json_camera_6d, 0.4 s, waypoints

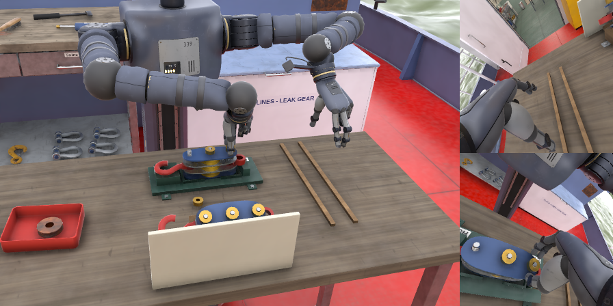R 1 -19 1222, -4 84 54, -2 -54 84, 37, tips 15 21 124, 24 73 125, 6 73 125, -10 41 64, -21 40 57. L 256 -54 1202, -3 85 52, -48 -47 74, 96, tips 16 12 123, 24 -106 124, 7 -106 126, -10 -40 66, -21 -39 60. Base. Camera 734, 4 -84 -54
{"right": {"position": [0.001, -0.019, 1.222], "rotation": [-0.999, -0.023, -0.040, -0.021, -0.542, 0.840], "gripper": 0.037, "thumb": [0.015, 0.021, 0.124], "index": [0.024, 0.073, 0.125], "middle": [0.006, 0.073, 0.125], "ring": [-0.010, 0.041, 0.064], "little": [-0.021, 0.040, 0.057]}, "left": {"position": [0.256, -0.054, 1.202], "rotation": [-0.878, 0.225, -0.423, -0.478, -0.474, 0.740], "gripper": 0.096, "thumb": [0.016, 0.012, 0.123], "index": [0.024, -0.106, 0.124], "middle": [0.007, -0.106, 0.126], "ring": [-0.010, -0.040, 0.066], "little": [-0.021, -0.039, 0.060]}, "base": [0.000, 0.000, 0.000]}

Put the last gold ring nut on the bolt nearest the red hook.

{"right": {"position": [0.000, -0.027, 1.214], "rotation": [-0.998, -0.009, -0.062, -0.047, -0.542, 0.839], "gripper": 0.039, "thumb": [0.015, 0.020, 0.124], "index": [0.024, 0.074, 0.125], "middle": [0.006, 0.074, 0.125], "ring": [-0.010, 0.041, 0.065], "little": [-0.021, 0.040, 0.059]}, "left": {"position": [0.256, -0.054, 1.203], "rotation": [-0.878, 0.225, -0.423, -0.478, -0.474, 0.740], "gripper": 0.096, "thumb": [0.015, 0.012, 0.123], "index": [0.024, -0.106, 0.124], "middle": [0.007, -0.106, 0.126], "ring": [-0.010, -0.040, 0.066], "little": [-0.021, -0.039, 0.059]}, "base": [0.000, 0.000, 0.000]}
